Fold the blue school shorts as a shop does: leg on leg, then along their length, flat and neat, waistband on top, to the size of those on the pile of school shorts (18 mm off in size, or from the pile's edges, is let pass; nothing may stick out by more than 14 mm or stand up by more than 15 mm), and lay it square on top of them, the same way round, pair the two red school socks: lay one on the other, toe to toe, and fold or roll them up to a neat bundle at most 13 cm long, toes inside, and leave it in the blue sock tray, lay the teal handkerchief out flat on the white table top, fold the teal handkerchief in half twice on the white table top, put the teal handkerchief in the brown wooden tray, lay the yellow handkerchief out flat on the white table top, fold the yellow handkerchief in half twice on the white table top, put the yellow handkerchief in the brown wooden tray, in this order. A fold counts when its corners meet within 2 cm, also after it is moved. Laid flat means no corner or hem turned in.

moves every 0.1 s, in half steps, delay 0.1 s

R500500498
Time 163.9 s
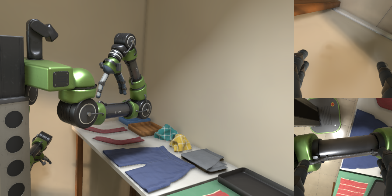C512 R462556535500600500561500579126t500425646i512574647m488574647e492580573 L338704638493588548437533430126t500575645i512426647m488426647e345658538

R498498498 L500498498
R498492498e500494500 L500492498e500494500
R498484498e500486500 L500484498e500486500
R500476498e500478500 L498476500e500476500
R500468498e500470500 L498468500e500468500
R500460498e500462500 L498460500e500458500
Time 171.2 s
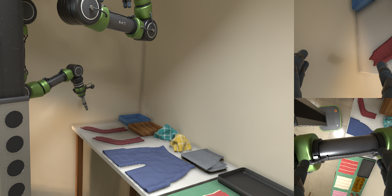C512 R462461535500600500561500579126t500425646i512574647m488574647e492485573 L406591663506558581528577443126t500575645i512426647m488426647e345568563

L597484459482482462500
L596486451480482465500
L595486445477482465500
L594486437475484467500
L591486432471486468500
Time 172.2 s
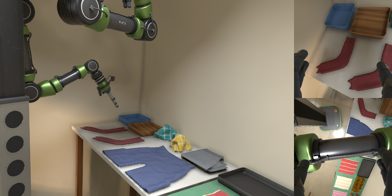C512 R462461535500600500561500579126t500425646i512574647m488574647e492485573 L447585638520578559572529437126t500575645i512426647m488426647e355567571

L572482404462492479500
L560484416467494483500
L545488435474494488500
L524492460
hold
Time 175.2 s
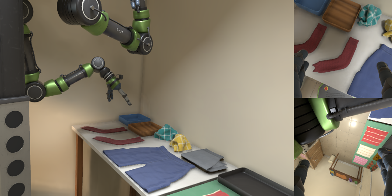C512 R472455518504580440566543562126t500425646i512574647m488574647e487503571 L463582617529588537579500439126t500575645i512426647m488426647e361567573

R504476473438490534500
R509470478436490534500
R514468486433490537500
R520462497428488535500
R526462508427488537500
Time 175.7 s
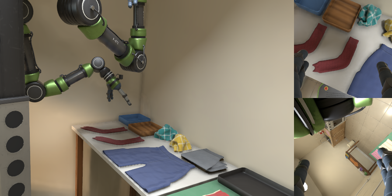C512 R473449512495545411547580538126t500425646i512574647m488574647e481523564 L463582617529588537579500439126t500575645i512426647m488426647e361567573

R532462522425486538500
R538464535421486538500
R542470548419484539500
R546478562417484537500
R550488577415482537500
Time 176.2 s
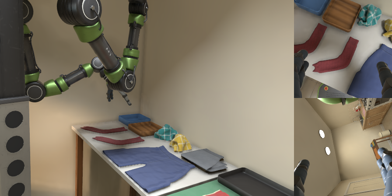C512 R481440517500488401519598488126t500425646i512574647m488574647e469545549 L463582617529588537579500439126t500575645i512426647m488426647e361567573

R552504589413480538500
R552520601413480538500
R549540610413478538500
R544558617412476536500
R536580620410474536500
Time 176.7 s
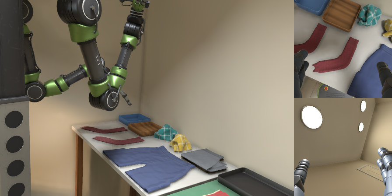C512 R493440537524434428499574432126t500425646i512574647m488574647e453562526 L463582617529588537579500439126t500575645i512426647m488426647e361566573

R526602619410474536500
R515622615412472536500
R502640607414468533500
R486654597414466533500
R470668585416464533500
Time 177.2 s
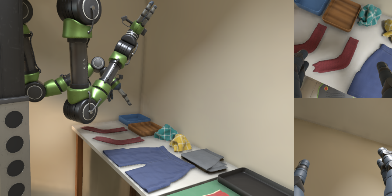C512 R500462564553416488504517402126t500425646i512574647m488574647e435568499 L463582617529588537579500439126t500575645i512426647m488426647e361566573

R457690579419456543500
R450722582427438568500
R451746580442432596500
R461756563455440618500
R473754534465458629500
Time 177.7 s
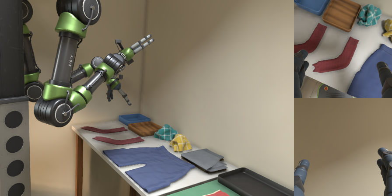C512 R492506584571454553545473415126t500425646i512574647m488574647e419563473 L463582616529588537579500439126t500575645i512426647m488426647e361566573

R483742505469474630500
R490696487468484606500
R508610487466486554500
R529526492464484501500
R546476495463484469500
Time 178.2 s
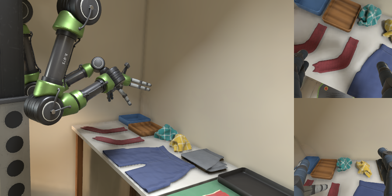C512 R489554588565529571573506431126t500425646i512574647m488574647e413561472 L463582617529588537579500439126t500575645i512426647m488426647e361566573

R547470489462484463500
R529506479459486482500
R497564466456492515500
R459614458452498544500
R434634451454504558500
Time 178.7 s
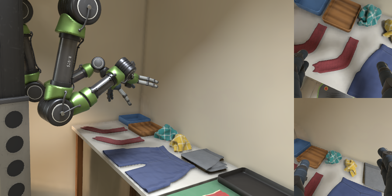C512 R496555585561541568579477443126t500425646i512574647m488574647e419565484 L463582617529588537579500439126t500575645i512426647m488426647e361566573

R423630447456508559500
R423616443458510557500
R427598442461510550500
R433582443462510544500
R439568447467510537500
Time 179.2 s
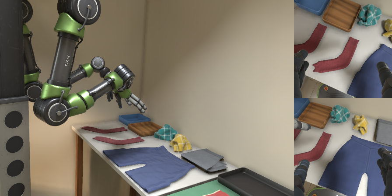C512 R481583573538580546582493444126t500425646i512574647m488574647e416564480 L463582617529588537579500439126t500575645i512426647m488426647e361566573

R446554452470508531500
R453544459476506526500
R462532465479506519500
R471524472484504515500
R481514481489502510500
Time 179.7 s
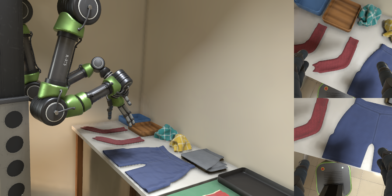C512 R469595563520595526580499440126t500425646i512574647m488574647e414563477 L463582617529588537579500439126t500575645i512426647m488426647e361566573

R488508490495502507500
hold
hold
R498498498
hold
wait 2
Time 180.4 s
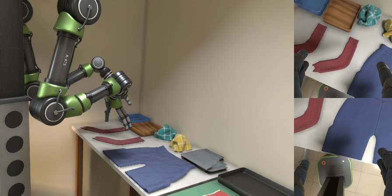C512 R467597560516597521579500438126t500425646i512574647m488574647e414563477 L463582617529588537579500439126t500575645i512426647m488426647e361566573

hold
R498498498
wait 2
B502500496
B509498483
B519496465
B528495449
B533494438
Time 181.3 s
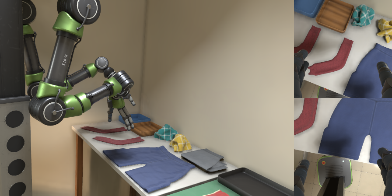C512 R472596557518596520574500433126t500425646i512574647m488574647e415563478 L472581613532588536575500434126t500575645i512426647m488426647e367566576

B536492433
B535492434
B531493442
B524495454
R491496495 B515497471
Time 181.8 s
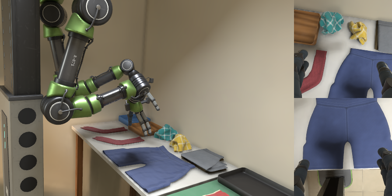C512 R495597547521597515558501418126t500425646i512574647m488574647e419563481 L507582602538588527558500419126t500575645i512426647m488426647e394566588

hold
hold
hold
hold
hold
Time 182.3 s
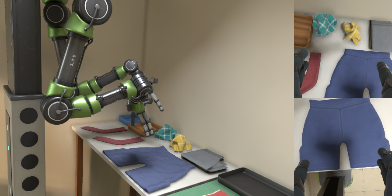C512 R496597544522597515555500416126t500425646i512574647m488574647e420563481 L510581598539588526556500417126t500575645i512426647m488426647e400567590

hold
hold
hold
hold
hold
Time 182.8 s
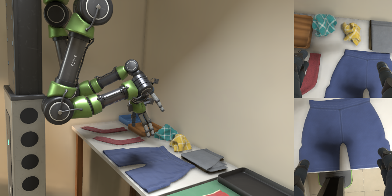C512 R497597544521597515555500416126t500425646i512574647m488574647e420563482 L511582599539588526556500417126t500575645i512426647m488426647e401566590

hold
hold
R491504505t500502500i500499500m500499500 L502506500498500502500t500498500i500502500m500502500
R481510511498500502500t500510500i500490500m500490500 L504512501t500490500i500510500m500510500
R467518519t500512500i500488500m500488500 L509520503497500505500t500488500i500512500m500512500
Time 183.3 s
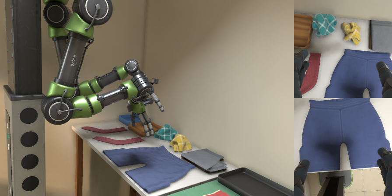C512 R496597545521597515555500417126t500427646i512573647m488572647e420563482 L511582599539589526556500417126t500574646i512428647m488428647e401566590

R459522526499500504500t500511499i500489499m500489499 L510526502495500507500t500489500i500511500m500511500
R452526530497500505500t500511499i500490499m500490499 L512532502493500509500t500489500i500511500m500511500
R452526532497500505500t500511500i500489500m500489500 L515534504493500509500t500489500i500511500m500511500
R452528532497500505500t500512500i500488500m500488500 L515534504493500509500t500489500i500511500m500511500
R452528532499500504500t500513500i500488500m500488500 L515536504493500509500t500489500i500511500m500511500
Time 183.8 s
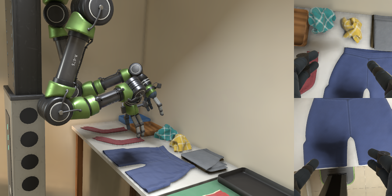C512 R487603550518598512555500416090t500446645i512553647m488553647e421562475 L514589599533592522556500417091t500554646i512447647m488447647e404566590

R450528532499500504500t500512500i500488500m500488500 L515534504493500509500t500489500i500511500m500511500
R450528530497500507500t500512500i500488500m500488500 L515534504493500509500t500489500i500511500m500511500
R450528530497500507500t500512500i500488500m500488500 L515536504493500509500t500489500i500512500m500512500
R452528532497498507500t500512500i500488500m500488500 L515536504494500511500t500488500i500512500m500512500
R452528532497498507500t500504500i500497500m500497500 L515538504494500511500t500499500i500501500m500501500
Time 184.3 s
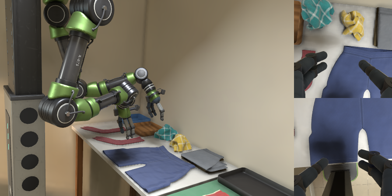C512 R477609557515598510555500416053t500465646i512535647m488535647e426561470 L518597600527595518556500417057t500538646i512464647m488464647e410565592

R454528533497500507500t500512497i500490498m500490498 L515538504494500511500t500491498i500507499m500507499
R454530533497500507500t500502500i500498500m500498500 L515538504492500511500t500496500i500504500m500504500
R454530533497500507500t500511498i500491499m500491499 L513540504490500512500t500492499i500506499m500506499
R454532533495500507500t500498501i500501501m500501501 L512542502490500514500t500483495i500514497m500514497
R456534533495500509500t500497501i500501501m500501501 L512546500490500516500t500496499i500504499m500504499
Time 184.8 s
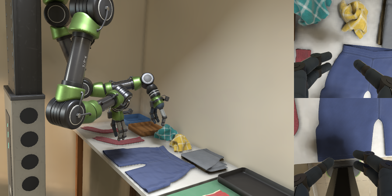C512 R468616564510599507555500417032t500476644i512526646m488526646e433562469 L521606601518598512556500417039t500527645i512472646m488472646e416562593

R463534534495500509500 L512548498488500516500t500505501i500498501m500498501
R467536533495498509500i500501500m500501500 L510552498488500516500t500509503
R471538535495498507500 L506556497490500514500
R473540534497500507500 L503558495
R477540532 L501560494497500507500
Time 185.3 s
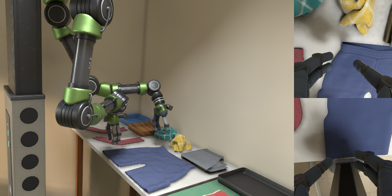C512 R460624572504600502556500417039t500472645i512528647m488528647e439565473 L523617601506600504556500417039t500529646i512473647m488473647e425559596

R476540530499500504500 L503560491497500505500
R480538527499500504500 L503560491495500507500
R481538523497500505500 L503558493495500507500
R489530518 L503550495
R491522509498500502500 L501538496497500505500
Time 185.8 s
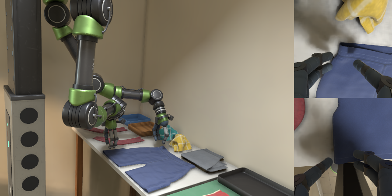C512 R456632578501600500555500417039t500472645i512528647m488528647e442566480 L524631599501600501556500417039t500529646i512473647m488473647e430556597

L500522498
R496504501
hold
L498500498
hold
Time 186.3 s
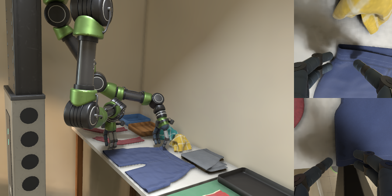C512 R456635578500600500555500417039t500472645i512528647m488528647e443566481 L525634599500600500556500417039t500529646i512473647m488473647e434554597

R500500500
R500506500 L498506500
R498514500 L496514503
R498520500 L494520503
R498522500 L494520503
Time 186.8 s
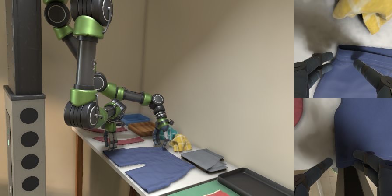C512 R456636579500600500555500417039t500472645i512528647m488528647e443566482 L524636599500600500556500417039t500529646i512473647m488473647e434554597

R498524498 L496520503
R498522498 L497520505
L496514503
R498506500
hold
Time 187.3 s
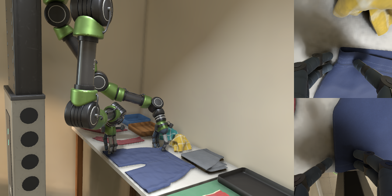C512 R456640579500600500555500417039t500472645i512528647m488528647e443567482 L524640600500600500556500417039t500529646i512473647m488473647e435553598

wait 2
R498504500 L498504500
R498506500 L498506500
L498506500
R500504498
hold
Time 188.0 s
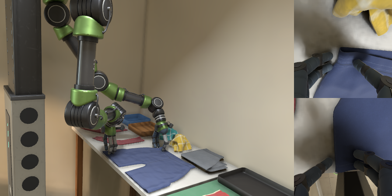C512 R455641579500600500555500417040t500472645i512528646m488528646e443567483 L524641600500600500556500417039t500529645i512473647m488473647e436553598

hold
hold
R500504498t500505500i500496500m500496500 L498506498t500495500i500505500m500505500
R499504496
R501504496t500505500i500496500m500496500 L499506496i500505500m500505500
R501504496t500505500i500496500m500496500 Lt500496500i500505500m500505500
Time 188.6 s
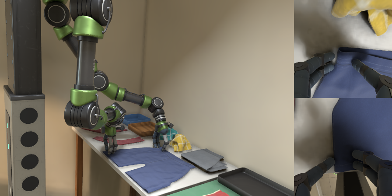C512 R456641578501600500555500417033t500476645i512525646m488525646e443567483 L524641599500600499556499417032t500526645i512477647m488476647e436553598

R501504496t500505500i500496501m500496501 L497504496t500496500i500505500m500505500
R499502496t500505500i500496501 L497504496t500496500i500505500m500505500
R499502494t500505500i500496501m500496501 L499504496t500496501i500505500m500505500
R499504494t500505500i500495500m500495500 L499504496t500496501i500505500m500505500
R501504494t500505500i500494500m500495500 L499504496t500496500i500505500m500506500
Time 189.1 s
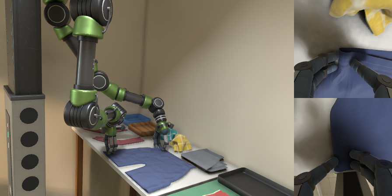C512 R456641578501600500555500417021t500483645i512521647m488520647e443567482 L525641598500600500556499417021t500521645i512483647m488483647e436552598

Rt500505500i500494500m500495500 Lt500495500i500505500m500506500
R501504496t500505500i500495500m500495500 L499506496t500495500i500505500m500506500
R499504496t500505500i500495500m500495500 Lt500495500i500506500m500506499
R499504496t500505500i500495500m500496500 Lt500495500i500506499m500507499
Rt500505500i500495500m500496500 Lt500501500i500506499m500506499
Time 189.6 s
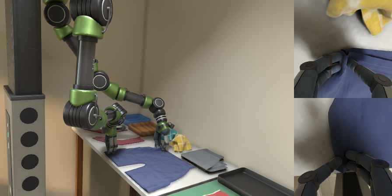C512 R457641577501600500555500417006t500490646i512513647m488513646e443566482 L526641598500600500556500417008t500515645i512490647m488490647e437552598

Rt500505500i500495500m500496500 L496504499i500506500m500506500
Rt500506500i500495500m500496500 Lm500506500
Rt500506499i500495500m500495500 Li500506500m500506500
Rt500501499i500499500m500495500 L498504498t500496499i500505498m500505498
Ri500499499m500494499 Lt500485494i500512493m500513493
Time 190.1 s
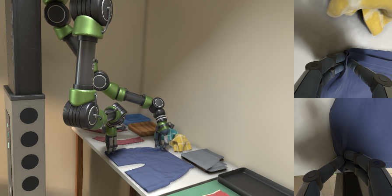C512 R457640577500600500555500417000t500494647i512511648m488511647e443566481 L525641598500600500556500417003t500516645i512497647m488496648e437552598

Rt500513494i500490496m500492496 Lt500476488i500519489m500519488
Rt500523488i500483493m500485493 Lt500474487i500521488m500521488
Rt500530481i500477489m500479489 Lt500475487
hold
Rm500480490
R498502498
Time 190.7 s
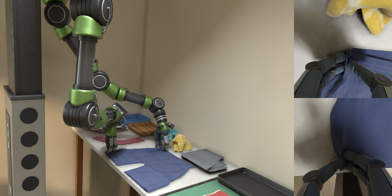C512 R457641577500600500555500417000t500496645i512509646m488508646e443566481 L525641598500600500556500417000t500514644i512497647m488497646e437552598

R497494496500500502500t500527483 L498498498
R497484496502500502500 L498490498502500500500
R499468496504500501500 L498482498504500499500
R499456496506500501500 L499474496506500501500
R501450492506500501500 L501470494508500501500
R502450488506500501500 L503470491508500501500
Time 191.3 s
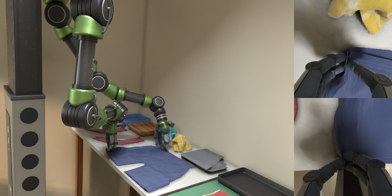C512 R457635576499600503555503417000t500496645i512509647m488508646e442566479 L525638597499600502556502417000t500514644i512497647m488497646e435553597

R506450487506500499500 L503470491
R510452484506500499500 L505470491506500501500
R509454482506500501500 L504472489506500501500
R511454480506500501500 L506474487506500501500
R511456478506500501500 L506474487506500501500
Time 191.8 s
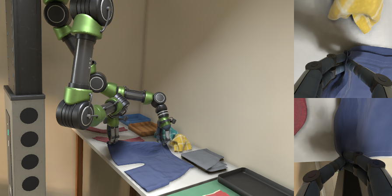C512 R459625573499600508555507417000t500496645i512509647m488508646e439565474 L527632596499600507556507417000t500514644i512497647m488497646e434554595

R513458478506500499500 L506476487506500501500
R511466480 L506478487506500499500
R509474482502500500500 L504484489504500499500
hold
hold
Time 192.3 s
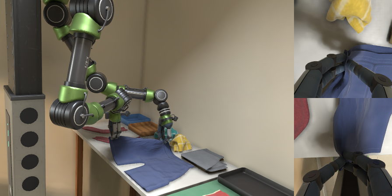C512 R462617569499599511555510417000t500496645i512509647m488508646e435563471 L528628593498599511555510417000t500514644i512497647m488497646e435554593

R498498498500500500500
hold
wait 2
R501494496502500500500 L501494496502500500500
R504486489 L503490493
R511476480504500501500 L506484489504500499500
